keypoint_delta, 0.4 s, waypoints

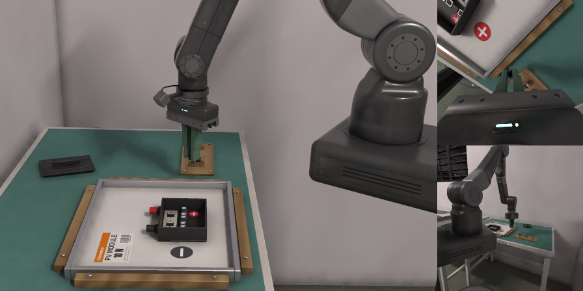R -44 493 1192, 0 100 1, -78 -1 63, 11. Camera 1299, 1 37 93, 100 -3 0

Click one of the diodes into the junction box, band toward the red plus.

R496501386496500513504500481
